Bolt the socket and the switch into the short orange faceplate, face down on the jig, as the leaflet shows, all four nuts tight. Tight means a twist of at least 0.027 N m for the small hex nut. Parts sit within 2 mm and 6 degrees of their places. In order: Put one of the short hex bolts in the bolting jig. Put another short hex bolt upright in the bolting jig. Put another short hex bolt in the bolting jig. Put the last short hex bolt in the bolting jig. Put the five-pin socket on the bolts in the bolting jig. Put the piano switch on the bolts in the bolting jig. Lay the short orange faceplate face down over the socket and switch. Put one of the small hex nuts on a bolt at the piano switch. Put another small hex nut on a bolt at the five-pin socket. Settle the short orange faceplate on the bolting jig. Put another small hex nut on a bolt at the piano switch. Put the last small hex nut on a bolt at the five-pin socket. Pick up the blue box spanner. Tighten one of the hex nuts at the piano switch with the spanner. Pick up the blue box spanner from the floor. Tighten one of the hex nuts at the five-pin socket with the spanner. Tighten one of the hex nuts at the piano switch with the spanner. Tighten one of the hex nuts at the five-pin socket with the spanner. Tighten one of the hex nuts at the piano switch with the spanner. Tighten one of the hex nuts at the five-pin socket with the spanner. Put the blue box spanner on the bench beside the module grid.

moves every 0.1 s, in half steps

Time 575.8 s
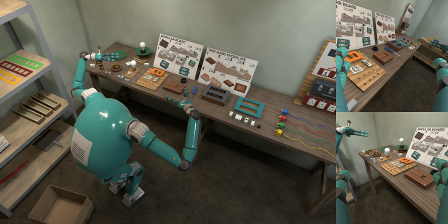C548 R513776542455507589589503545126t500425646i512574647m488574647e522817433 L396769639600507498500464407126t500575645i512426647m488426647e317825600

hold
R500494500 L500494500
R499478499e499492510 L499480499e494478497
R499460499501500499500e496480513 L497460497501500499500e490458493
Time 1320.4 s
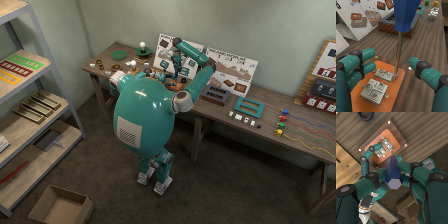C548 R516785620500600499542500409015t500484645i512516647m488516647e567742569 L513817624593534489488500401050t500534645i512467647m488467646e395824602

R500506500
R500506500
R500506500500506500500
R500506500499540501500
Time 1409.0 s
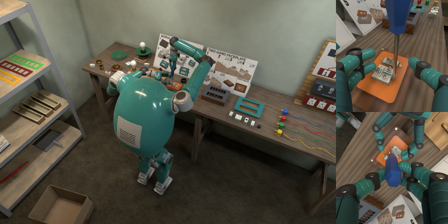C548 R509786626497600501476498597012t500485645i512517646m488511646e561732570 L505817628593534489488500401049t500534645i512467647m488467647e388822601

hold
Lt500495500i500505500m500505500
Lt500495500i500505500m500505500
Lt500495500i500505500m500505500
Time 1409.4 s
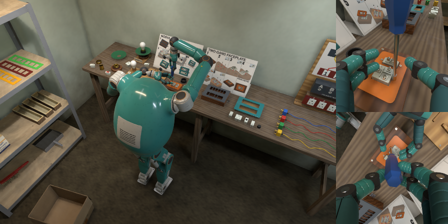C548 R509786626497600501476498597012t500485645i512517646m488511646e561732570 L505817628593534489488500401037t500528645i512473647m488474647e388822601

Lt500495500i500505500m500505500
Lt500495500i500505500m500505500
Lt500495500i500505500m500505500
Lt500495500i500505500m500505500
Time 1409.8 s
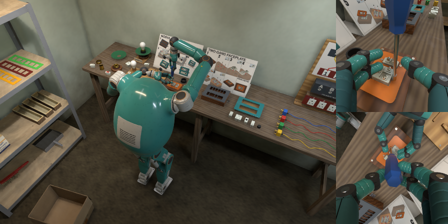C548 R509786626497600501476498597012t500485645i512517646m488511646e561732570 L505817628593534489488500401025t500521645i512479647m488479647e388822601

Lt500495500i500505500m500505500
Lt500495500i500505500m500505500
Lt500495500i500505500m500505500
Lt500495500i500505500m500505500
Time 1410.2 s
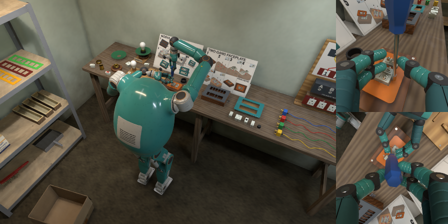C548 R509786626497600501476498597012t500485645i512517646m488511646e561732570 L505817628593534489488500401014t500516646i512485647m488485647e388822601

Lt500495500i500505500m500505500
Lt500501500i500505500m500505500
Li500505500m500505500
Li500505500m500505500
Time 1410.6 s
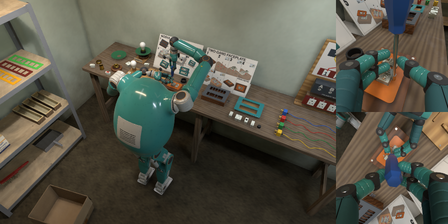C548 R509786626497600501476498597012t500485645i512517646m488511646e561732570 L505817628593534489488500401009t500516646i512489647m488490647e388822601

Li500505500m500505500
Li500505500m500505500
Lt500495499i500502499m500502499
Lt500491497i500504498m500504498
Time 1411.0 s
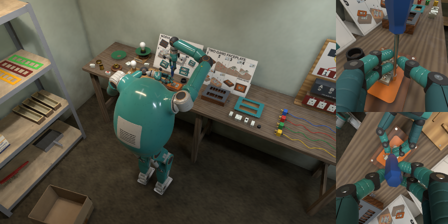C548 R509786626497600501476498597012t500485645i512517646m488511646e561732570 L505817628593534489488500401003t500515646i512495646m488495646e388822601

Lt500491497
hold
hold
Ri500483493m500490496 Li500504498m500503498
hold
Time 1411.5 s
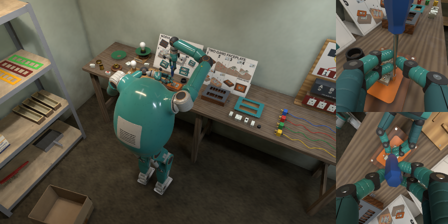C548 R509786626497600501476498597012t500485645i512517646m488511646e561732570 L505817628593534489488500401001t500514645i512495646m488495646e388822601

hold
L500500506
L500500508
hold
